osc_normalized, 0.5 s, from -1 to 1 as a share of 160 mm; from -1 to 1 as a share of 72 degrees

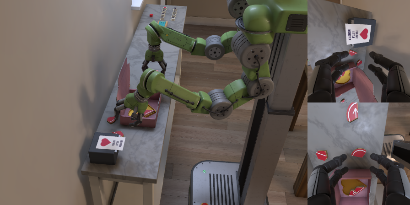R 468 -193 101, 0 1 -100, -100 4 0, 56, tips 18 -36 147, 18 36 146, -18 36 147, -18 -36 147. L 547 258 184, 47 -12 -87, 88 0 47, 49, tips 18 33 147, 18 -32 147, -18 -33 147, -18 33 147. Base. Camera 321 1313 1154, 8 -77 -64, -100 -10 0

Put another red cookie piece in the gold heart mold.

[-0.033, -0.345, -0.001, 0.002, 0.001, -0.477, 0.11, 0.000, 0.000, 0.000, 0.000, 0.000, 0.000, 0.000, 0.000, 0.000, 0.000, 0.000, 0.000, 0.000, 0.000, 0.000, 0.000, 0.000, 0.000, 0.21, 0.000, 0.000, 0.000, 0.000, 0.000, 0.000, 0.000, 0.000, 0.000, 0.000, 0.000, 0.000, 0.000, 0.000, 0.000]
